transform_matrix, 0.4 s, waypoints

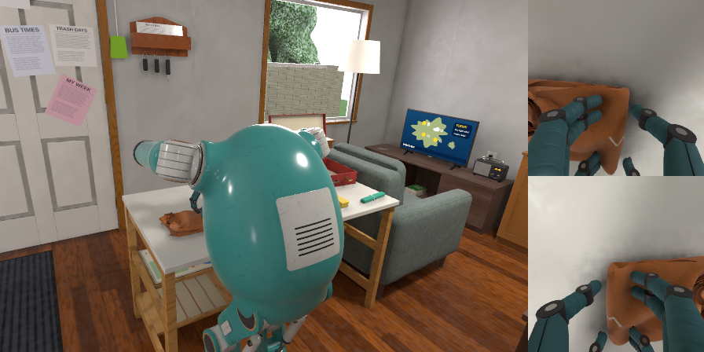R 367 -10 31, 6 12 -99, 0 99 12, 39, tips 0 -29 146, 12 27 147, -12 28 147. L 478 -12 30, -6 13 -99, 0 -99 -13, 39, tips 0 29 145, 12 -28 147, -12 -27 147. Base. Camera -748 536 684, 77 -54 -34, -56 -83 6
right matrix: -0.998 0.001 0.063 0.367 0.008 0.993 0.116 -0.010 -0.062 0.116 -0.991 0.031; gripper: 0.039; thumb: 0.000 -0.029 0.146; index: 0.012 0.027 0.147; middle: -0.012 0.028 0.147
left matrix: 0.998 0.002 -0.061 0.478 0.009 -0.992 0.125 -0.012 -0.060 -0.126 -0.990 0.030; gripper: 0.039; thumb: 0.000 0.029 0.145; index: 0.012 -0.028 0.147; middle: -0.012 -0.027 0.147
base: 0.000 0.000 0.000

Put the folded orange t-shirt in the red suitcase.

right matrix: -0.998 0.001 0.063 0.367 0.008 0.993 0.116 -0.010 -0.063 0.117 -0.991 0.029; gripper: 0.040; index: 0.012 0.028 0.147
left matrix: 0.998 0.001 -0.061 0.478 0.009 -0.992 0.125 -0.012 -0.060 -0.125 -0.990 0.027; gripper: 0.040; middle: -0.012 -0.028 0.147
